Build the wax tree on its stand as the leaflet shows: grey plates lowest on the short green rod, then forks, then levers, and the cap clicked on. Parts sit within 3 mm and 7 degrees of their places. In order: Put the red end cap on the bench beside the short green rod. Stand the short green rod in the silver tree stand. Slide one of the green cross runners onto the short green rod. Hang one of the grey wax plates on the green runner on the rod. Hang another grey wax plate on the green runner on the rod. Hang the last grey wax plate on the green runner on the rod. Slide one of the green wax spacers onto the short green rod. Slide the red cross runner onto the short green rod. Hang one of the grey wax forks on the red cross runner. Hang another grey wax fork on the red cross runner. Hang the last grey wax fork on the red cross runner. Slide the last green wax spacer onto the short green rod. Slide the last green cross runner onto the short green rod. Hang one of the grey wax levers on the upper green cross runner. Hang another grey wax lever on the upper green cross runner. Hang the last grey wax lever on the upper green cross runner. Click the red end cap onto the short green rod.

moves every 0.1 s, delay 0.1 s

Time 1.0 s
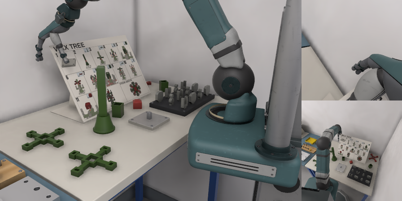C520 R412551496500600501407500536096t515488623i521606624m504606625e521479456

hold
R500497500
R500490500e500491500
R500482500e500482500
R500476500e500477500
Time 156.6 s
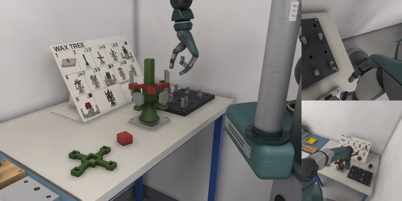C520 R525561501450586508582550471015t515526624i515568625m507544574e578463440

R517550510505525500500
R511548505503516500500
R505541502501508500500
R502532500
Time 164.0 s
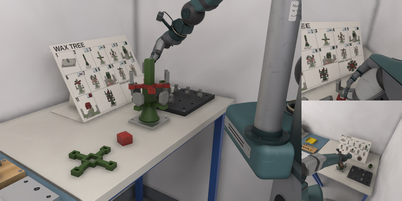C520 R500556502448584486488509599002t516534623i516558625m507544566e584459430

R500505500
R500505500
R500507500
R500509499
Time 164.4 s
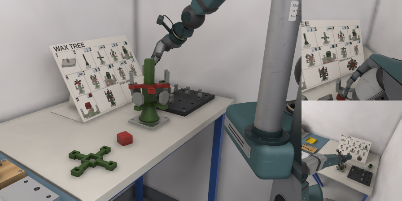C520 R500558502448584486488509599002t516534623i516558625m507544566e583459432

R500507498
R500502498
hold
R500500499500500500500
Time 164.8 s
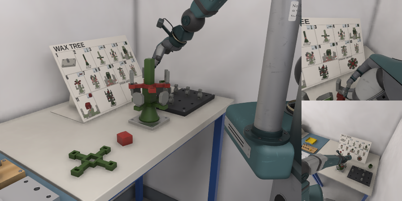C520 R500560501448584486488509599002t516534623i516558625m507544566e582459432

hold
hold
hold
Rt500502500
Rt500501500i500499500
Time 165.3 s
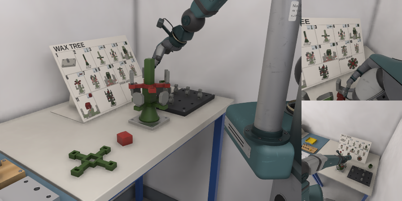C520 R500560501448584486488509599002t516534623i516558625m507544566e582459432

Rt500499500i500501500
Rt500497500i500503500
hold
hold
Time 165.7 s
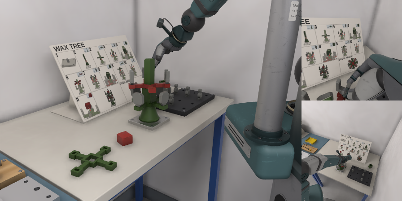C520 R500560501448584486488509599005t516532624i516560625m507544566e582459432

R500499500i499503500m500500502
R500497500t500499500m500501504
R500493500m500500504
R501487500i500501501m499501504
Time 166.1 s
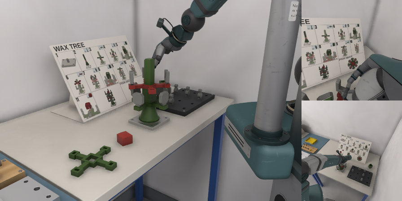C520 R500560501448584486488509599007t516531624i515563625m507544568e583459432

R501481501t500498501i500502501m499500502
R501479504501498497500m500500502
R502480510503495494500i500501500m500500502
R505488522505489487500t500499500
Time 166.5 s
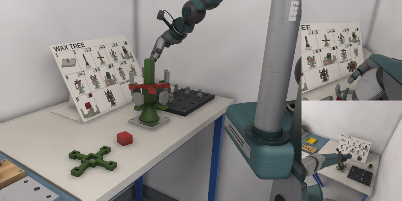C520 R500552502451586486486509599011t515529625i515565626m506544572e586458429

R509495533507483480500m500500502
R512503543507476474500
R517509548506472472500m500499501
R521521550505470473500
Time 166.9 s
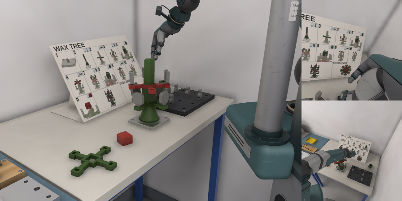C520 R505551517482597485462507592012t515528624i515565626m506544574e579463440

R523534549504469474500
R524546545502469477500
R523553539501472481500
R518554528500480487500
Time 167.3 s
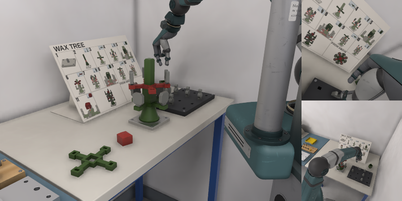C520 R516566536523597491431523569011t515528624i515565626m506543574e571475459

R512550517500488493500
R506540507500494497500
R502530502
R501521500
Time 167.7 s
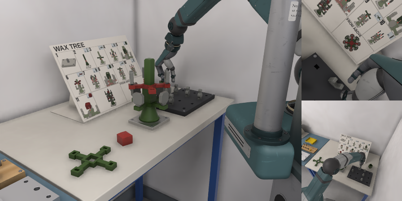C520 R520584542534594494424531557011t515528624i515565626m506543574e568483466

R501514500
R500508500
R500505500
hold
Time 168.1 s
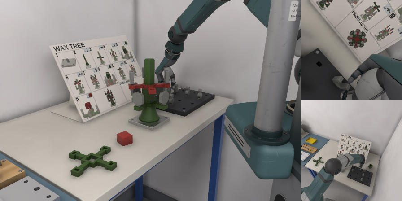C520 R520591543534594495424530557011t515528624i515565626m506543574e567486468

hold
hold
R500500499
R500500499500499500500t500505500i500494500
hold
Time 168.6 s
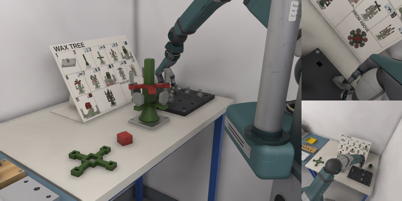C520 R520591542534594495424530557011t515528624i515565626m506543574e567486468

Rt500505500i501493500
Rt500505500i501493500
Rt500505500i501493500
Rt500503499i500496498
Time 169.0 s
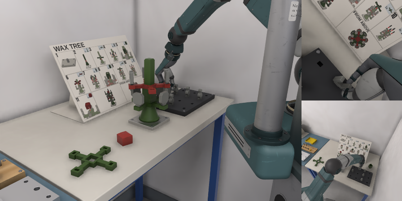C520 R520591542534594495423530557003t515533625i516559627m506543574e567486468

Rt500505498i501494497m500500497
R499498498
R498496497i501495498m500500497
R497494495500499500500m500500497
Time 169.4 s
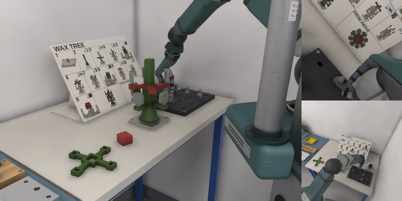C520 R520591542534594495423530557003t516533624i516558626m506544572e567485468

R497495495
R496496494500498500500m500500497
R495498494
R495499494500499500500
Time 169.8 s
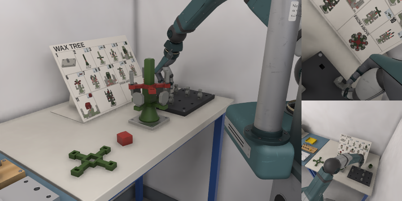C520 R519589540534594496423530555003t516533624i516558626m506544569e567484466

R496499494500499500500
R497499496
R499498498
R500496500
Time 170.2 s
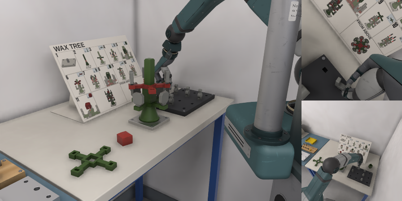C520 R517589538534594497422530554002t516533624i516558625m506544568e566483465

R500493499
R500486497500498499500m500500499
R499478492500495498500
R496465477499488495500
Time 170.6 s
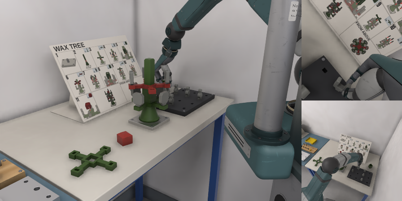C520 R517584537534594497421531553002t515534624i516557625m506544567e567480463

R493453460498479492500
R492443442497468489500
R493440430496461487500
R493440427495456486500
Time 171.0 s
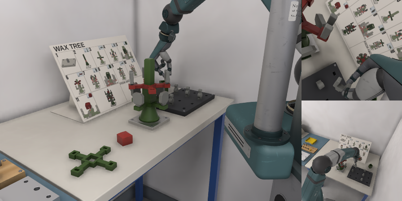C520 R515564519544589509412542522002t515534624i516557625m506544567e571468447

R494444430494455486500
R493455437494455486500
R492468442493455487500
R489482448493454487500
